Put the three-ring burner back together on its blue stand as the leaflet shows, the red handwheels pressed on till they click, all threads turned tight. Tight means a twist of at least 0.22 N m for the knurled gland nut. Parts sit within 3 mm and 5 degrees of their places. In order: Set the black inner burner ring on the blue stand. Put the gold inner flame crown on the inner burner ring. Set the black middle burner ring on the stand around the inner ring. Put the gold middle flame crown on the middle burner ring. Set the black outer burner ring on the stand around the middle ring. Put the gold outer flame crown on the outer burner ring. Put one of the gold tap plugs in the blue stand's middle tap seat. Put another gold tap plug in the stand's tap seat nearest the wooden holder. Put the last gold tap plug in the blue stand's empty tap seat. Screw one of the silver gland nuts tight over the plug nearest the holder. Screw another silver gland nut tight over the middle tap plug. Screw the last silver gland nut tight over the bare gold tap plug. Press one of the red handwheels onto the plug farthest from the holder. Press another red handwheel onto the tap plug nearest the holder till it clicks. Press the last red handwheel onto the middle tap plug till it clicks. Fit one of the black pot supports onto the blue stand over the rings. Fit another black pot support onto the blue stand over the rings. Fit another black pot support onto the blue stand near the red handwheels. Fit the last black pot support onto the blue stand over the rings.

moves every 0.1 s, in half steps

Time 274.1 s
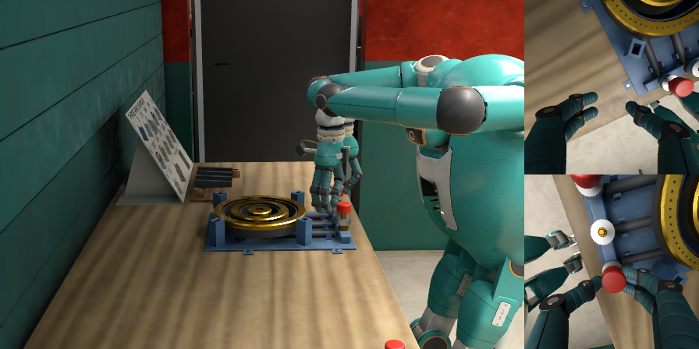C516 R549637681498600502401498515023t500481643i512522646m488520646e542584753 L537624617500600500551500586038t500528645i512473647m488473646e590563566

R497502499
R497498499
hold
R497498499499500503500
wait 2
Rt500525489i500477492m500479492
Rt500509497i500492498m500492498
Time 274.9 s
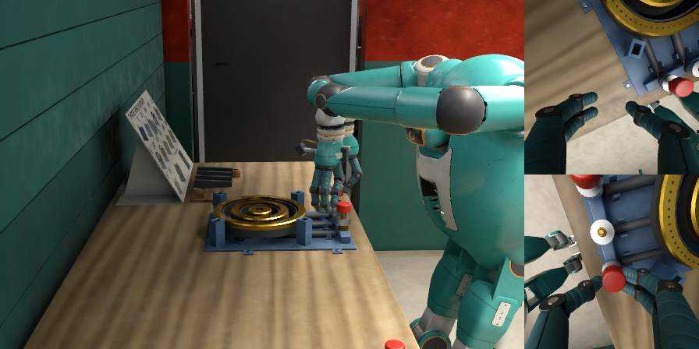C516 R549636681498600502401497515023t500481644i512522646m488520646e542584753 L537624617500600500551500586038t500528645i512473647m488473646e590563566

Rt500499500i500501500m500501500
Rt500498500i500502500m500502500
Rt500498500i500503500m500503500
Rt500497500i500503500m500503500
Rm500503500
Lt500503500i500497500m500497500
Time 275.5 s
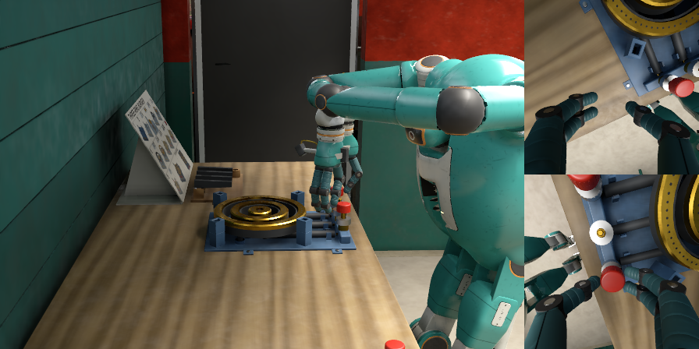C516 R549636680497600502401497515033t500476644i512526647m488524647e542584753 L537624617500600500551500586038t500528645i512473647m488473646e590563566

R500498500m500503500 L500502496500498500500t500506500i500494500m500494500
R502492499t500498501 L502502487500496500500i500495500
R500476500t500497501 L505506468500490500500
R501456502 L510510447500482500500
R504444512499500498500 L515514423500472500500
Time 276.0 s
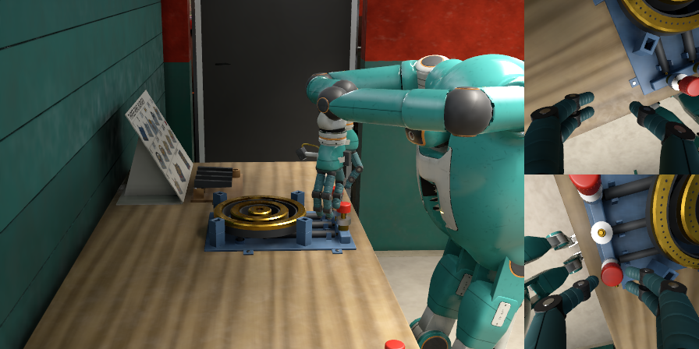C516 R548633681497600502401497515037t500473645i512527647m488527647e542581753 L537625612500600500546500589049t500534645i512468647m488468646e594563562

R509442525e500456525 L518516406500466500500
R514456547e507446551 L519518396500464500500
R519476569499500498500t500499501e516460571 L520518394500464500500
R523490585 L520518394500464500500
R525500593t500499500 L521520396499464498500
